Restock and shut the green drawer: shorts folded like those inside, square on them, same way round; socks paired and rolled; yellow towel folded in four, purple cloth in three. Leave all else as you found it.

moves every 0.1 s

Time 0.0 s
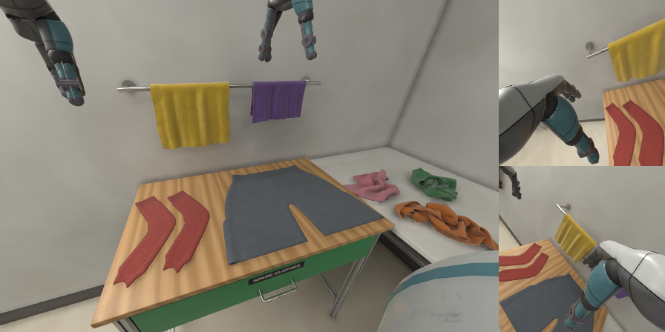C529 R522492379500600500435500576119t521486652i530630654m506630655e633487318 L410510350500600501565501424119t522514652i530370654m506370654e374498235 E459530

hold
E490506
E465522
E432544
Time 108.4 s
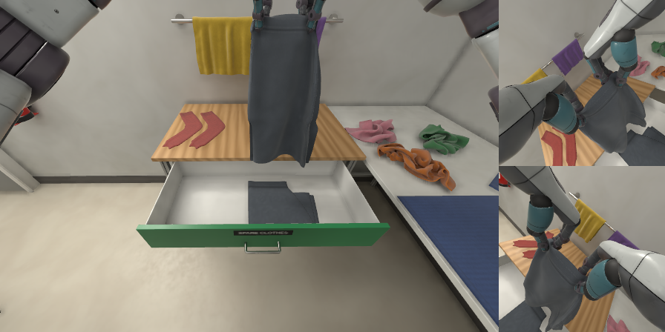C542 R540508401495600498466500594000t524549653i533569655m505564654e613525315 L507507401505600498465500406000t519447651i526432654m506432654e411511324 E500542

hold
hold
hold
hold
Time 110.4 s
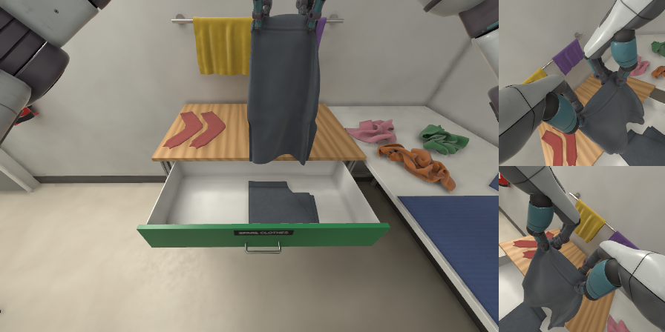C542 R540508401495600498466500594000t524549653i533569655m505564654e614525315 L507507401505600498465500406000t519447651i526432654m506432654e411511324 E500542

hold
hold
hold
hold
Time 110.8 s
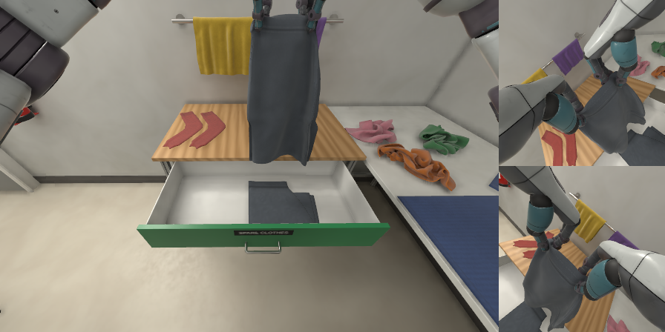C542 R540508401495600498466500594000t524549653i533569655m505564654e614525315 L507507401505600498465500406000t519447651i526432654m506432654e411511324 E500542

hold
hold
hold
hold
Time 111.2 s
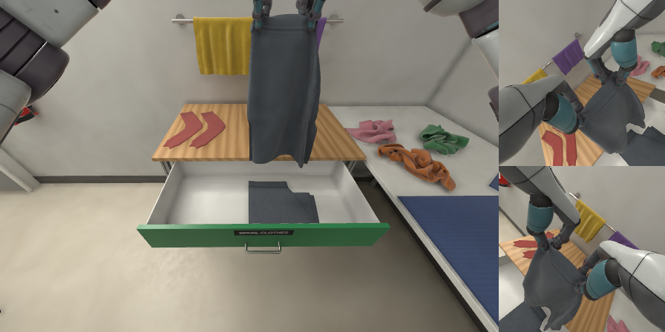C542 R540508401495600498466500594000t524549653i533569655m505564654e614525315 L507507401505600498465500406000t519447651i526432654m506432654e411511324 E500542

hold
hold
hold
hold
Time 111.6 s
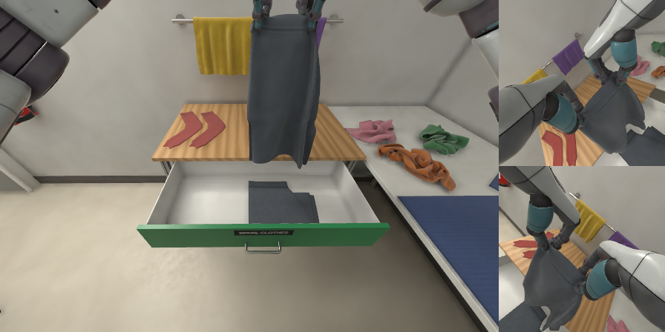C542 R540508401495600498466500594000t524549653i533569655m505564654e614525315 L507507401505600498465500406000t519447651i526432654m506432654e411511324 E500542

hold
hold
hold
hold
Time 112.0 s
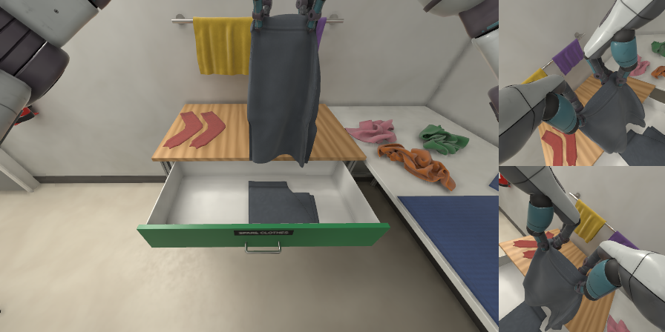C542 R540508401495600498466500594000t524549653i533569655m505564654e614525315 L507507401505600498465500406000t519447651i526432654m506432654e411511324 E500542

hold
hold
hold
hold
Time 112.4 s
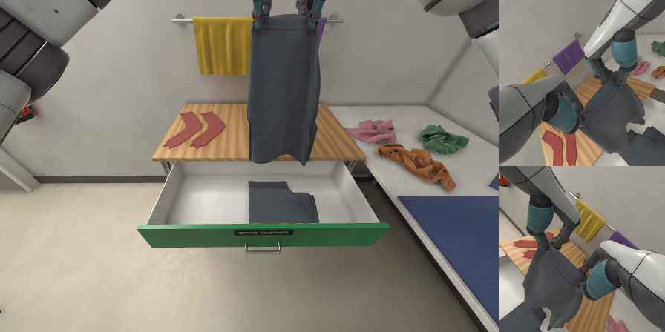C542 R540508401495600498466500594000t524549653i533569655m505564654e614525315 L507507401505600498465500406000t519447651i526432654m506432654e411511324 E500542

hold
hold
hold
hold
hold
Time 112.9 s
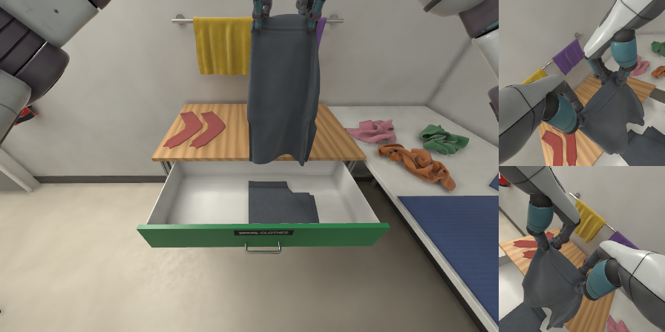C542 R540508401495600498466500594000t524549653i533569655m505564654e614525315 L507507401505600498465500406000t519447651i526432654m506432654e411511324 E500542

hold
hold
hold
hold
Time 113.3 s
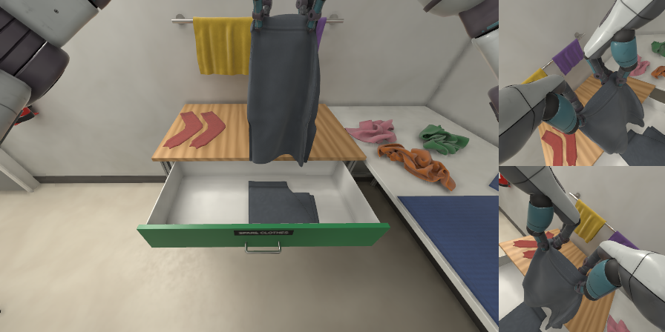C542 R540508401495600498466500594000t524549653i533569655m505564654e614525315 L507507401505600498465500406000t519447651i526432654m506432654e411511324 E500542

hold
hold
hold
hold
